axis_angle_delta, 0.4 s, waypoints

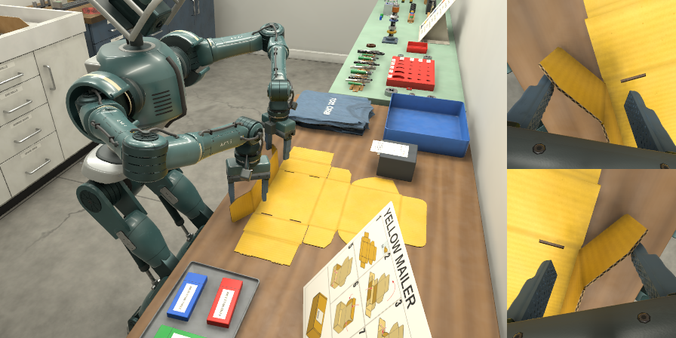R 412 -132 63, 0 1 -100, -86 -50 0, 77. L 410 143 60, 0 0 -100, 86 -50 0, 73. Base. Camera 737 -983 746, -29 79 -54, 94 34 0

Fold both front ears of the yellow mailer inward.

right position: 1.2 -2.3 0.0; rotation: 0.14 -0.98 0.15 0.1; gripper: 4.6
left position: 1.2 2.4 0.0; rotation: -0.31 -0.95 -0.09 0.1; gripper: 4.6
base: 0.0 0.0 0.0
